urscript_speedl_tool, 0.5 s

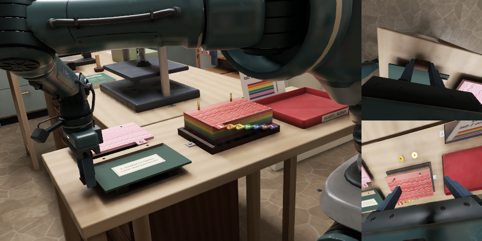R 134 216 1094, 0 100 1, 86 0 52, 110. L -241 388 719, 0 100 -1, -52 0 85, 35. Base. Camera 423, -3 35 94, 100 8 0

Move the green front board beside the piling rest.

speedl(in_tool([0.000, 0.000, 0.000, 0.00, 0.00, 0.00]), a=5) # right
rq_move(1) # right
speedl(in_tool([0.000, 0.002, 0.004, 0.00, 0.00, 0.00]), a=5) # left
rq_move(255) # left
set_base([0.000, 0.000, 0.000])
